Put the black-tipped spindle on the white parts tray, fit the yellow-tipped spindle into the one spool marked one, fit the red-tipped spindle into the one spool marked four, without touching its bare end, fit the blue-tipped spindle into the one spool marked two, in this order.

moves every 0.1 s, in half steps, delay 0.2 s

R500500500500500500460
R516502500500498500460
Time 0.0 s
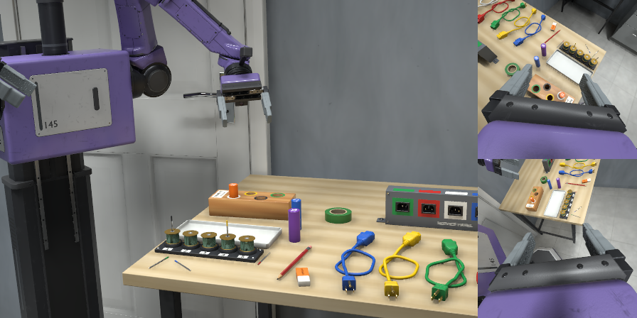C514 R388544578578562510507506400094e275553585 L497571632511563423401503489094e428482675

R538504503500496500460
R575512505499492498475
R612522507499488498500
R639536508498484497500e577378445
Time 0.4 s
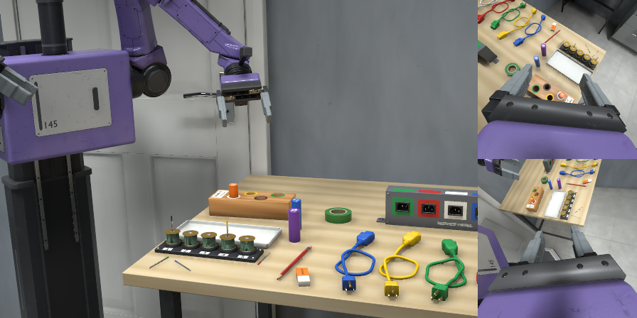C514 R391544578578562511508507401038e275551584 L497571632511563423401503489094e428482675

R654550509498482497500
R657566509496480495500
R654580512497480492500
R645594511497480492500
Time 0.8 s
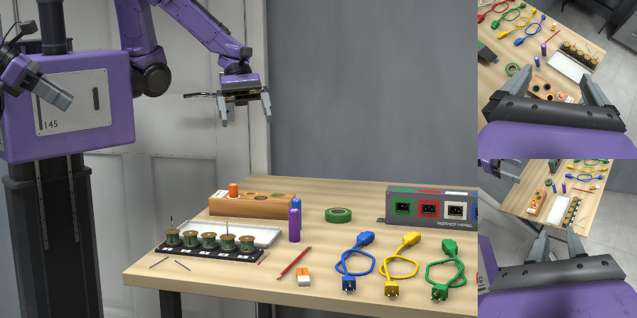C514 R412549579577562516517505402036e285533577 L497571632511563423401503489094e428482675

R638604511497480492500
R627616510497482492500
R616630509498482494500
R602642507498484494500
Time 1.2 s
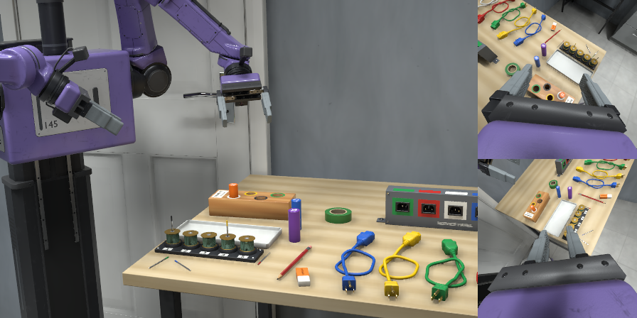C514 R434564580576561524528503404036e306523567 L497571632511563423401503489094e428482675

R583652506498486494500
R564654504498488494500
R544648504498490494500
R527626502499492496500
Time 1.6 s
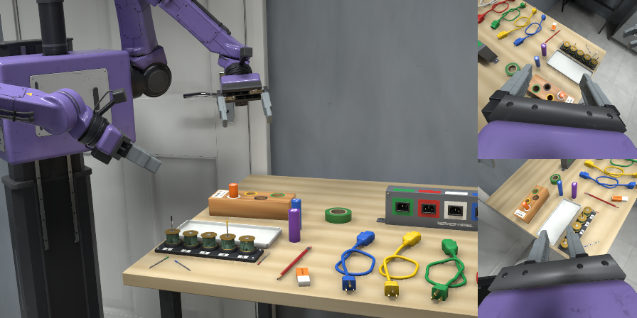C514 R450586581575559530536502407036e326530560 L498571632511563423401503489094e428482675

R514596502
R506562501
hold
R500514500
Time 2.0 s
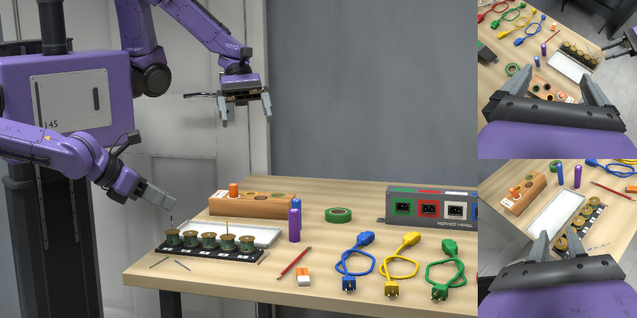C514 R455604582575558533540501409036e334544557 L498571631511563423401503489094e428482675

hold
hold
hold
hold
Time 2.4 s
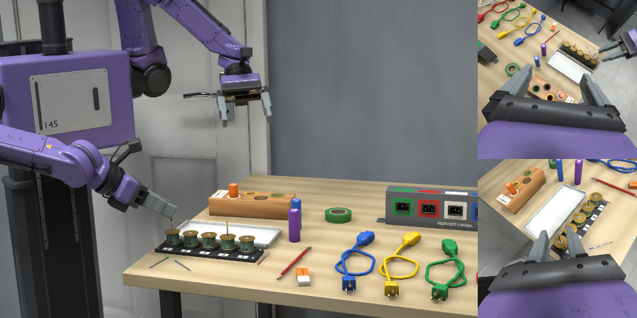C514 R455607582575558533540500409036e335547557 L497571632511563423401503489094e428482675

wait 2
R499512498500500500480
R497524500
R499534498
R499538498
R499534498
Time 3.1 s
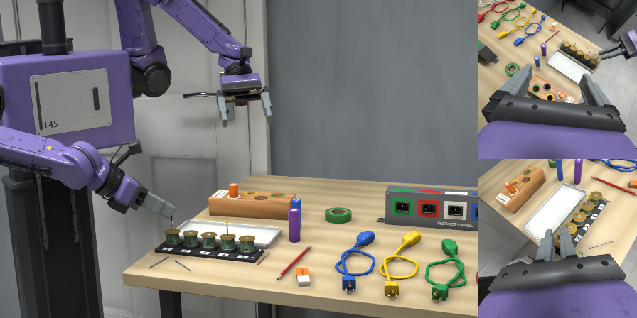C514 R455609582575558533540500409016e335548557 L497571632511563423401503489094e428482675

R499526498e507508499
R498516501e506502501
R500510500
hold
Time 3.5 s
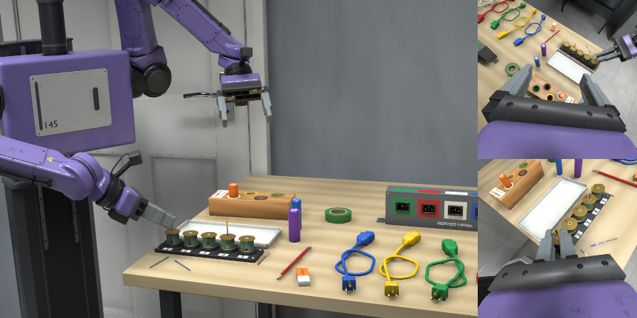C514 R455614581575557533540500409016e336551557 L497571631511563423401503489094e428482675

hold
hold
R500500500500500500490
hold
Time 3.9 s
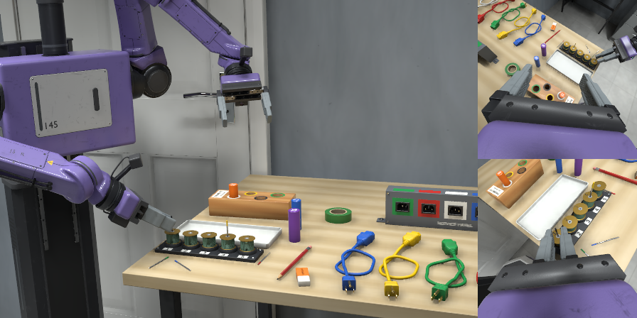C514 R455615581575558533540500409016e336551557 L498571632511563423401503489094e427482675

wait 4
R500496500
R500492500
R500486500
R500482500
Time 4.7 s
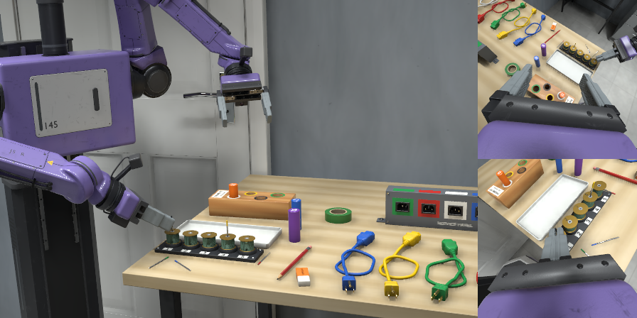C514 R454615581575558533540500409003e336551557 L497571632511563423401503489094e427482675

R500478500
R500476500
R500470500
R500464500
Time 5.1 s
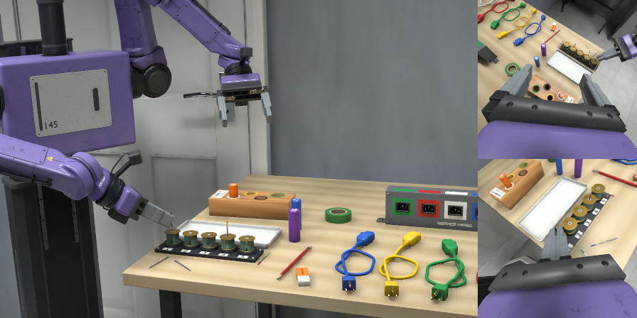C514 R455613581575558533540500409003e336550557 L497571632511563423401503489094e427482675

R500460500
R500462500
R500474500
R501484502
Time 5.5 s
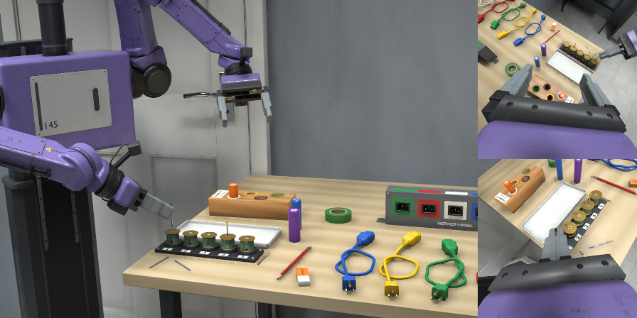C514 R455608581575558533540500409003e335547557 L497571632511563423401503489094e427482675

hold
hold
hold
R501496502488492497500
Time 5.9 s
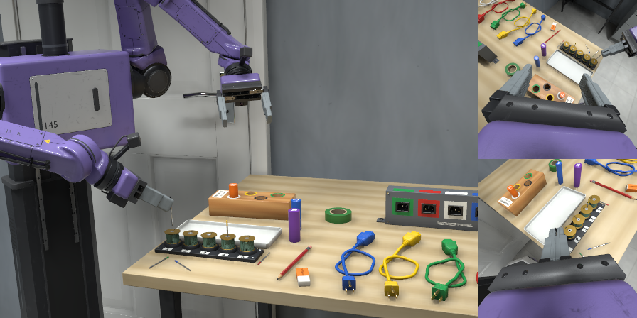C514 R455604581575558533540500408003e335545557 L497571632511563423401503489094e427482675

R504494502472484494500
R511492507449470489500
R520494512432460487500
R529496518419450487500e558434516
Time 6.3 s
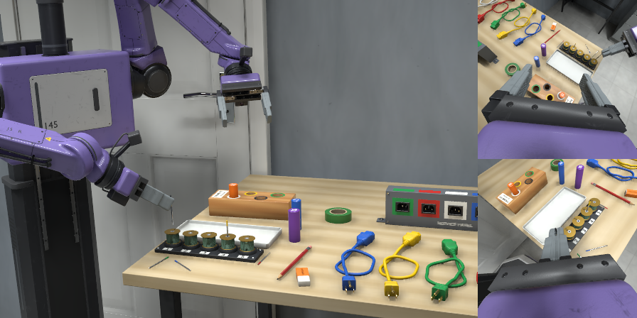C514 R455604582574559532545492411003e335544557 L497571631511563423401503489094e427482675

R534502521413446487500e570430521
R537506522410442489500
R540510522410440492500
R540512522412438495500
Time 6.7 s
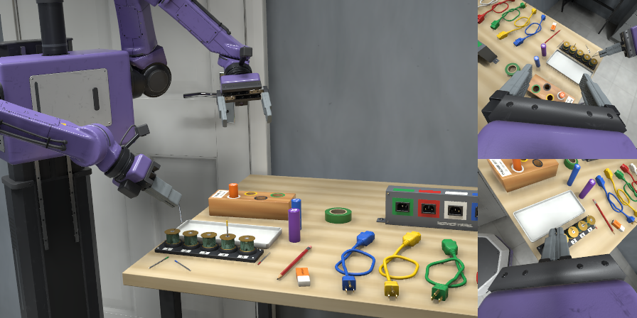C514 R459604584571566525563455436003e342536559 L497571632511563423401503489094e428482675

R541514524415436498500
R541518524416434500500
R543520525417434501500
R543522525418432506500
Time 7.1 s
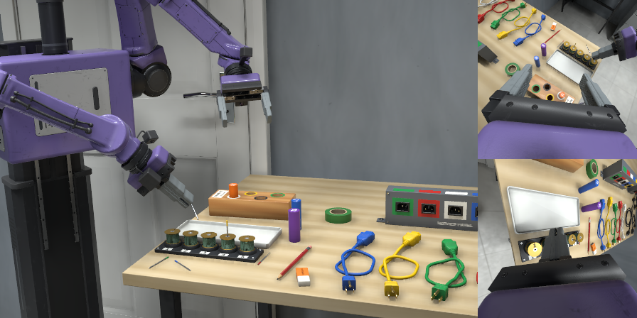C514 R466606588567573515575435487003e355527564 L497571632511563423401503489094e428482675

R543526525419430507500
R541528524422428510500
R540530522423428512500
R537534522427426514500
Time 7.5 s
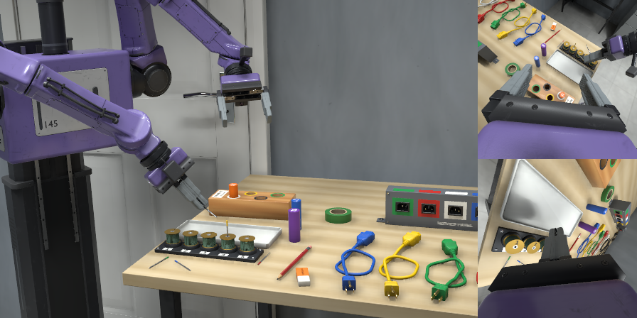C514 R472609592561579505570443543003e368522572 L497571632511563423401503489094e428482675

R534538521428426515500
R530540519435430518500
R524540514444438516500
R515534509457452513500
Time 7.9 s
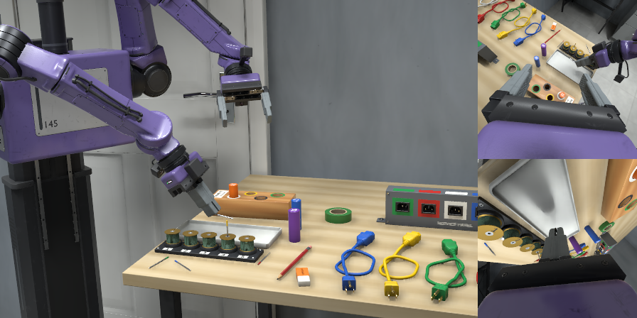C514 R478615595555584496547474584003e379522580 L498571632511563423401503489094e428482675

R509528505470466511500
R504516502482480506500
hold
hold
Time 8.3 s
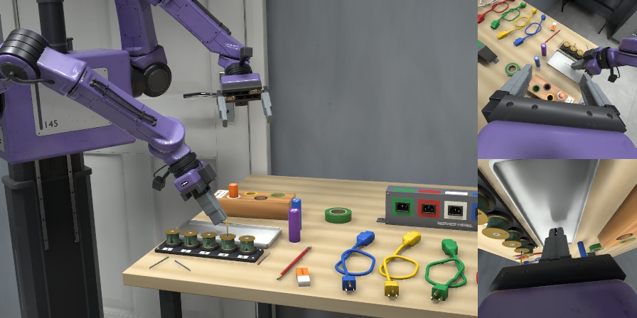C514 R481620597550586490524498597003e386525587 L498571632511563423401503489094e428482675

hold
hold
R500508500
R500516500
R498522501e508508507
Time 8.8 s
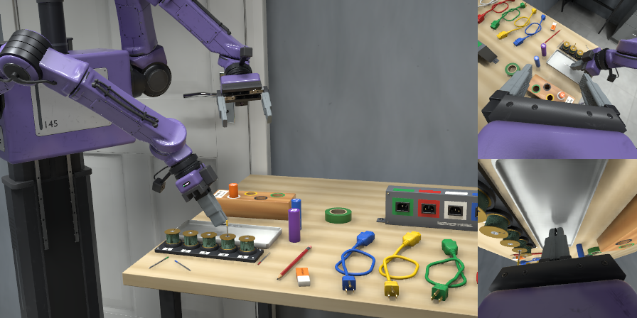C514 R481621597550586489521500598003e387525587 L498571632511563423401503489094e428482675

R498522501e508508507
R498518501e507508505
R500512500e505506503
R500508500
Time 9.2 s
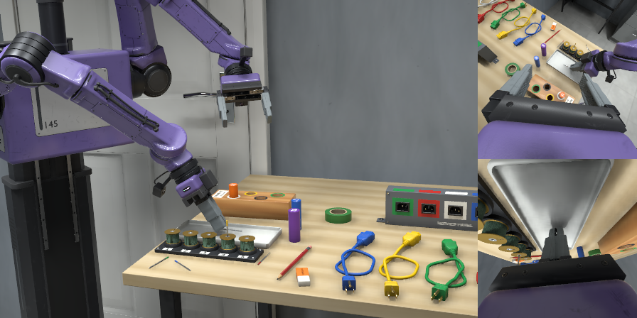C514 R481624597550586489522500598003e388526588 L498571632511563423401503489094e428482675

R500504500500500500510
hold
hold
R500500500
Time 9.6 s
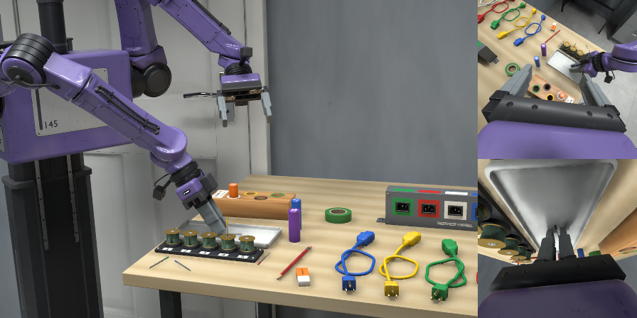C514 R481626597550586489522500598013e388527588 L498571632511563423401503489094e428482675

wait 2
R499482498 L501498479503504500460
R501460494500502500500 L504500456506508501460
R505432474501506502500 L505516425510514503460e532506483
R508418448502510503511 L507540405514520505466
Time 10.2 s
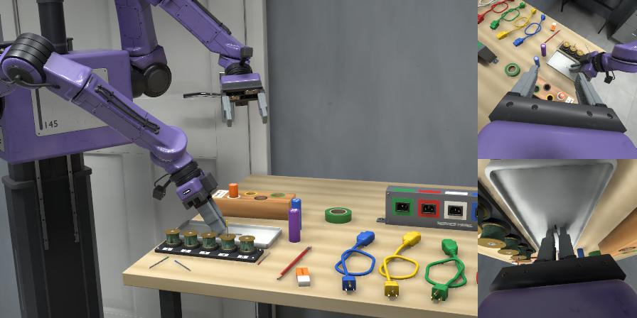C514 R481625597550586489522500598013e388527588 L498571630510563423401503490058e428482675

R513414416502514506500 L508578403514522505500
R517426395502514506500 L508610413511520504500e602536448
R518444390502516506500 L505626432507514502500e605544449
R516466396502514506500 L505624451504508502500
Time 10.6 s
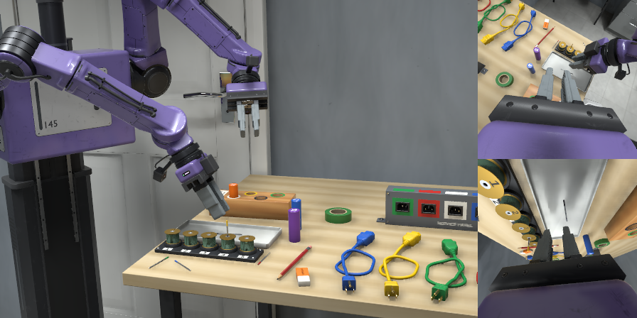C514 R482612589548587487527500596024e384523586 L499578617501568427400501500020e435484670

R510486421501512504500 L502600470503504500500
R507500447501510504500 L502574483
R502506470 L501544492
hold
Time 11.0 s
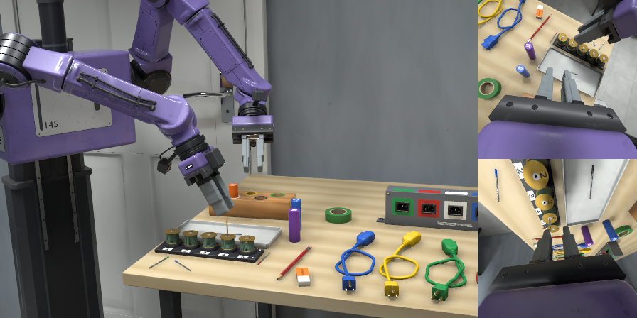C514 R485607573544589485534500594024e382526582 L499596609496570429400500505020e450491662

hold
L498502501
hold
R500500500
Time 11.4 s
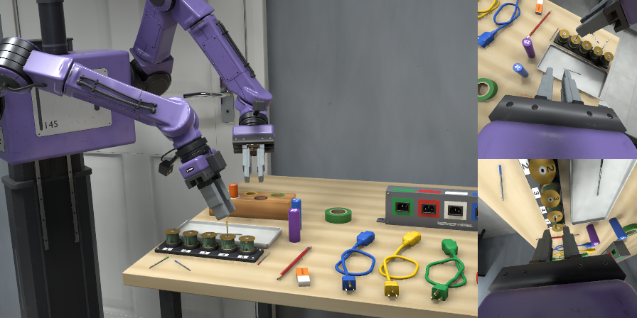C514 R485608571543589484536500593024e383528582 L500600608496570429400500505020e454494660

hold
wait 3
R500510500500500500492
R500522500
R499534498
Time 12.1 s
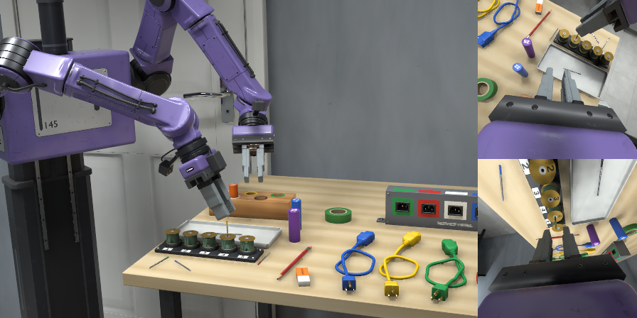C514 R485608571543589484536500593024e383528582 L499600608496570429400500505020e454494660

R499538498
R499534498
R500524500
R500514500
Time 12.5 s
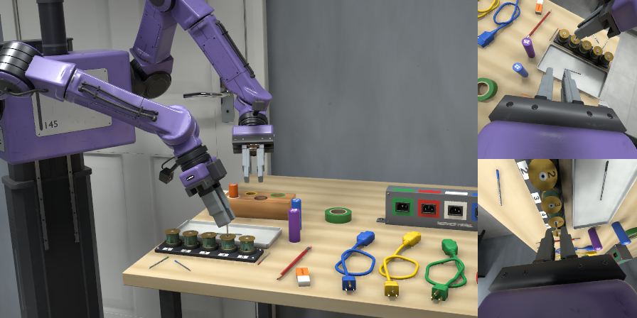C514 R485613570543589484536500593016e384531582 L499600608496570429400500505020e453494660

R500508500
R500504500
hold
hold
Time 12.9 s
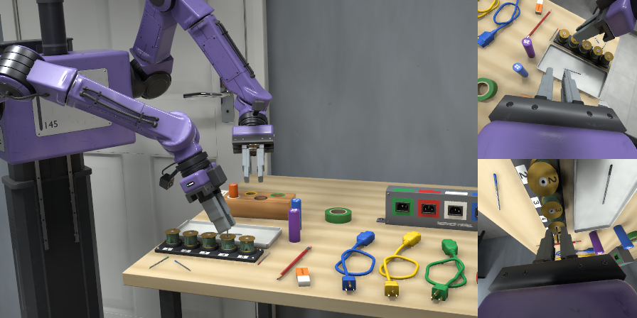C514 R485615570543589484536500593016e384532582 L499600608496570429400500505020e453493660

R500500500500500500490
hold
hold
hold
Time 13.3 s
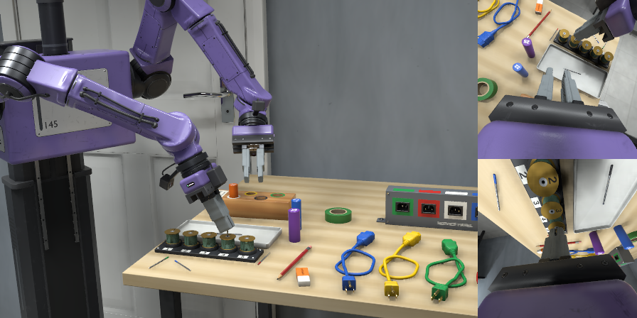C514 R485615570543589484536500593002e384533582 L499600608496570429400500505020e454494660

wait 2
R500496500
R500492500
R500486500
R500484500
R500480500
R500476500
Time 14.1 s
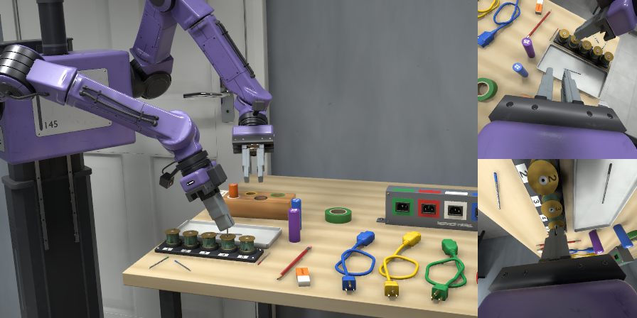C514 R485614570543589484536500593003e384532582 L499600608496570429400500505020e454494660

R500468500
R500462500
R500460500e494474505
R500464500
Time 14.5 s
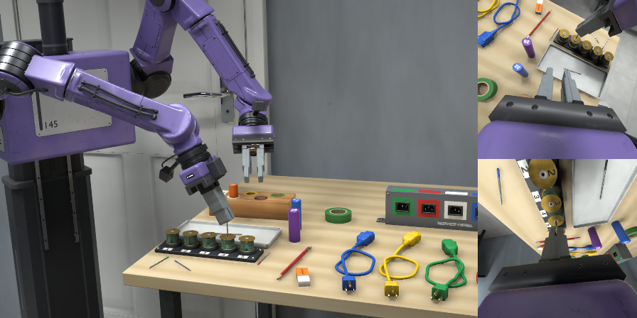C514 R485610570543589484536500593003e384530581 L499600608496570429400500505020e454494660

R500474500
hold
hold
hold
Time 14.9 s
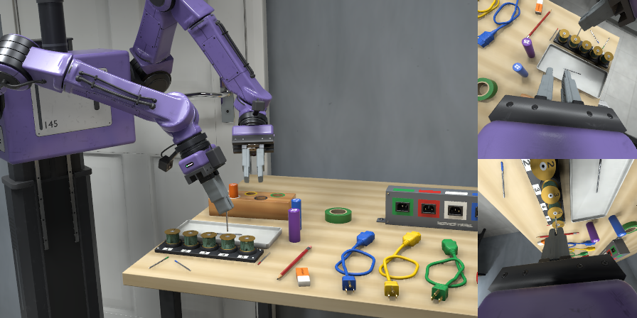C514 R485605570543589484536500593003e383527582 L499600608496570429400500505020e454493660

hold
R481488508
R455480517
R416478532
R382488544
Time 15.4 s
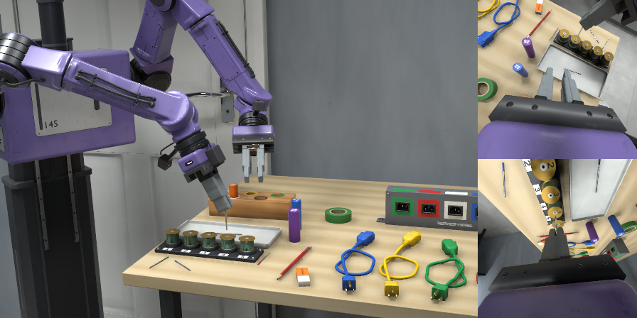C514 R484604571543589484536500593003e382526582 L500600608496570429400500505020e454493660

R367502551
R369514549e426424499
R397522540e448446505
R428526528
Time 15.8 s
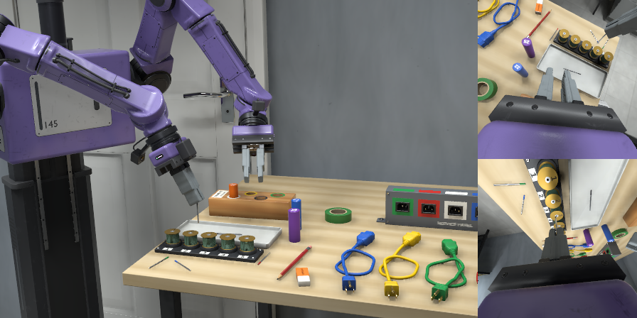C514 R467602577543589483536500593003e372514579 L499600608496570429400500505020e454493660

R460522516
hold
hold
hold
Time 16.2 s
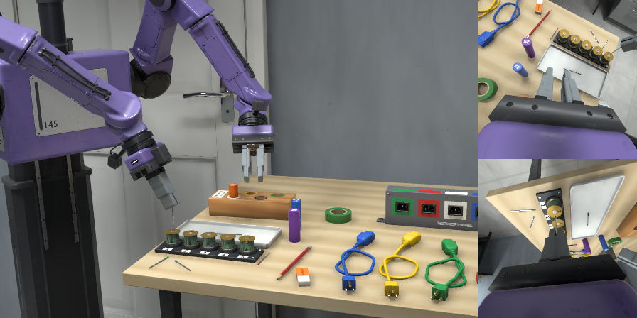C514 R456606581543589484536500593003e365507580 L499600608496570429400500505020e454493660

hold
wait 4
R500504500
R500508500
R500510500
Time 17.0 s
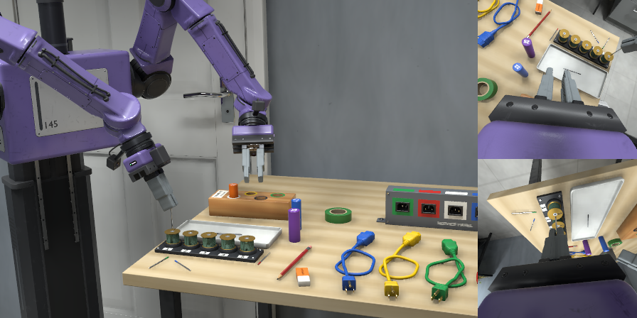C514 R455606582543589484536500593003e365507580 L499600608496570429400500505020e454493660

R500508500
R500506500
R500506500
R500506500
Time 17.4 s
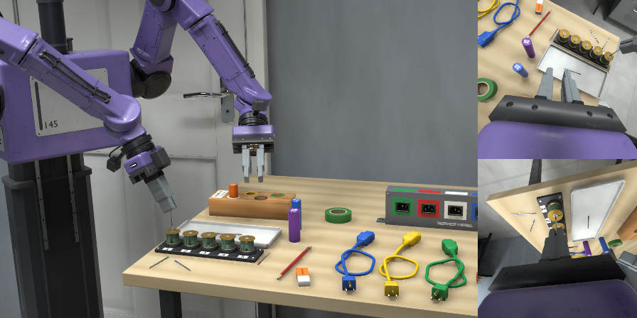C514 R455607582543589484536500593003e366508580 L499600608496570429400500505020e454493660

R500508500
hold
hold
hold
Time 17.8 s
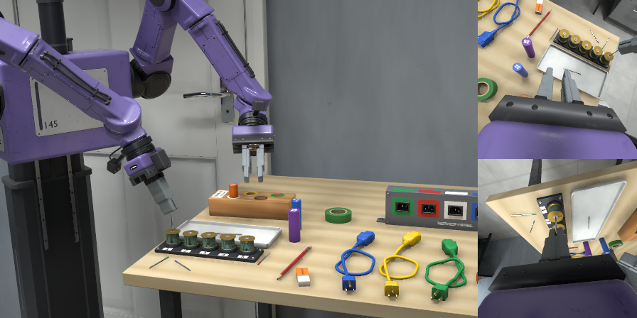C514 R455608582543589484536500593003e366508580 L499600608496570429400500505020e454493660

hold
R500504500
R500510500
R500516500
R500522500
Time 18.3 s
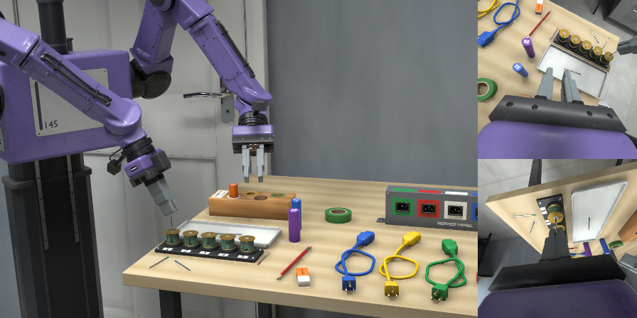C514 R456609582543589484536500593003e366509580 L499600608496570429400500505020e454493660

R498526501
R498532501
R500526500
R500518500
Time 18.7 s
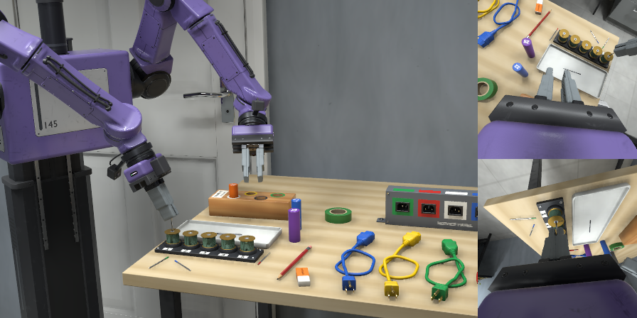C514 R455612582543589484536500593003e368510580 L499600608496570429400500505020e454493660

R500510500
R500508500
hold
hold
